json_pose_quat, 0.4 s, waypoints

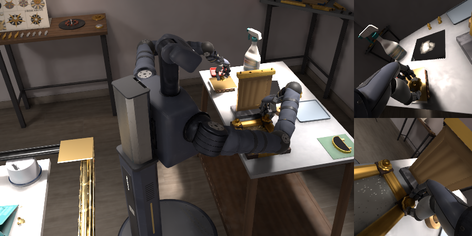R 602 -21 803, -1 0 -100, -8 100 0, 25, tips 15 27 124, 21 67 125, 4 67 125, -12 67 122, -28 69 109. L 608 336 851, 0 0 -100, -100 1 0, 40, tips 15 -20 124, 21 -75 126, 4 -75 125, -12 -69 122, -28 -71 109. Base. Camera -561 -975 1887, 44 67 -60, 83 -56 -2
{"right": {"position": [0.602, -0.021, 0.803], "rotation": [0.003, 0.040, -0.999, 0.002], "gripper": 0.025, "thumb": [0.015, 0.027, 0.124], "index": [0.021, 0.067, 0.125], "middle": [0.004, 0.067, 0.125], "ring": [-0.012, 0.067, 0.122], "little": [-0.028, 0.069, 0.109]}, "left": {"position": [0.608, 0.336, 0.851], "rotation": [0.000, -0.705, 0.709, 0.000], "gripper": 0.040, "thumb": [0.015, -0.020, 0.124], "index": [0.021, -0.075, 0.126], "middle": [0.004, -0.075, 0.125], "ring": [-0.012, -0.069, 0.122], "little": [-0.028, -0.071, 0.109]}, "base": [0.000, 0.000, 0.000]}

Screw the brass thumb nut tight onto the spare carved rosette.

{"right": {"position": [0.603, -0.019, 0.803], "rotation": [0.000, 0.277, -0.961, 0.000], "gripper": 0.020, "thumb": [0.015, 0.028, 0.124], "index": [0.021, 0.063, 0.125], "middle": [0.004, 0.061, 0.125], "ring": [-0.012, 0.060, 0.122], "little": [-0.028, 0.062, 0.109]}, "left": {"position": [0.608, 0.337, 0.850], "rotation": [0.003, -0.705, 0.709, -0.002], "gripper": 0.025, "thumb": [0.017, -0.034, 0.121], "index": [0.021, -0.065, 0.124], "middle": [0.003, -0.071, 0.125]}, "base": [0.000, 0.000, 0.001]}
